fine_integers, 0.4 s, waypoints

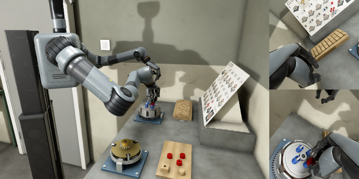R 532 20 126, 0 -1 -100, 72 69 -1, 20, tips 16 29 123, 25 66 125, 6 64 124, -13 40 62. L 625 254 205, 0 1 -100, -86 51 0, 13, tips 17 -32 124, 25 -62 124, 6 -61 124, -13 -40 66. Base. Camera 194 -963 524, 22 93 -30, 97 -23 -1
53168,2039,12615,12306,28832,-193,1955,1569,2886,12329,2521,6583,12503,560,6398,12369,-1322,4027,6162,62485,25380,20486,-15530,27237,122,1284,1683,-3215,12360,2483,-6158,12432,560,-6139,12426,-1307,-3976,6635,0,0,0

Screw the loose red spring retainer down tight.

53412,1970,12601,-864,31381,-75,2118,1628,2827,12326,2505,6613,12515,560,6567,12467,-1317,4026,6599,62519,25466,20427,-15536,27245,125,1292,1694,-3224,12360,2462,-6160,12431,560,-6129,12420,-1328,-3984,6598,-1,-1,2
